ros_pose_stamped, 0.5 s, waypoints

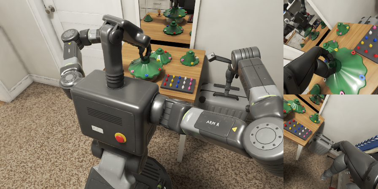R 310 -377 1036, 0 0 -100, 100 0 0, 96, tips 15 -12 123, 21 106 124, 4 106 125, -13 107 122, -28 104 102. L 509 93 941, 1 1 -100, -96 27 0, 23, tips 15 -27 124, 24 -65 125, 5 -65 125, -10 -43 56, -22 -42 51. Base. Camera -377 -325 1596, 63 33 -70, 40 -91 -7
right_pose: {position: {x: 0.3098, y: -0.3774, z: 1.0361}, orientation: {x: -0.707, y: -0.707, z: 0.000, w: 0.001}}
right_gripper: {position: 0.0960}
right_thumb: {thumb_x: 0.0150, thumb_y: -0.0120, thumb_z: 0.1231}
right_index: {index_x: 0.0211, index_y: 0.1056, index_z: 0.1242}
right_middle: {middle_x: 0.0040, middle_y: 0.1063, middle_z: 0.1253}
right_ring: {ring_x: -0.0125, ring_y: 0.1067, ring_z: 0.1216}
right_little: {little_x: -0.0281, little_y: 0.1043, little_z: 0.1022}
left_pose: {position: {x: 0.5095, y: 0.0933, z: 0.9410}, orientation: {x: -0.606, y: 0.796, z: 0.001, w: 0.005}}
left_gripper: {position: 0.0234}
left_thumb: {thumb_x: 0.0149, thumb_y: -0.0267, thumb_z: 0.1243}
left_index: {index_x: 0.0238, index_y: -0.0651, index_z: 0.1253}
left_middle: {middle_x: 0.0054, middle_y: -0.0653, middle_z: 0.1255}
left_ring: {ring_x: -0.0102, ring_y: -0.0427, ring_z: 0.0556}
left_little: {little_x: -0.0220, little_y: -0.0417, little_z: 0.0509}
base: {forward: 0.0000, left: 0.0000, turn_left: 0.000}

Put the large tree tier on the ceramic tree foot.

right_pose: {position: {x: 0.3097, y: -0.3776, z: 1.0360}, orientation: {x: -0.707, y: -0.707, z: 0.000, w: 0.000}}
left_pose: {position: {x: 0.5091, y: 0.0938, z: 0.9484}, orientation: {x: -0.606, y: 0.796, z: 0.002, w: 0.005}}
left_gripper: {position: 0.0381}
left_thumb: {thumb_x: 0.0149, thumb_y: -0.0171, thumb_z: 0.1244}
left_index: {index_x: 0.0239, index_y: -0.0750, index_z: 0.1255}
left_middle: {middle_x: 0.0054, middle_y: -0.0753, middle_z: 0.1256}
left_ring: {ring_x: -0.0102, ring_y: -0.0417, ring_z: 0.0596}
left_little: {little_x: -0.0220, little_y: -0.0407, little_z: 0.0539}
base: {forward: -0.0001, left: 0.0000, turn_left: 0.000}
